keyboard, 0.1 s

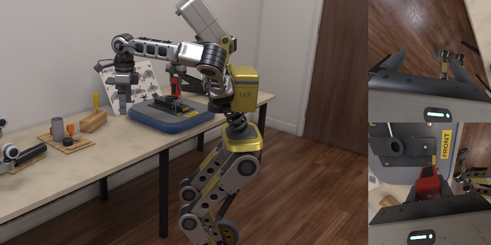R -32 624 2092, 0 100 1, 87 1 -48, 42. L -188 441 1227, 0 100 0, 0 0 100, 110. Base. Camera 1528, 1 38 93, 100 -2 0

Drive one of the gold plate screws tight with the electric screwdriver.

R> r3 x10
